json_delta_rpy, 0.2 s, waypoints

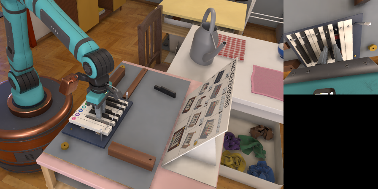R 741 -175 66, 0 0 -100, 13 -99 0, 19. Camera 1153 -713 731, -32 70 -64, 88 47 8

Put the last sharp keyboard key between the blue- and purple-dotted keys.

{"arm": {"position": {"x": 0.6, "y": 0.3, "z": 3.7}, "grip": 0.22}}
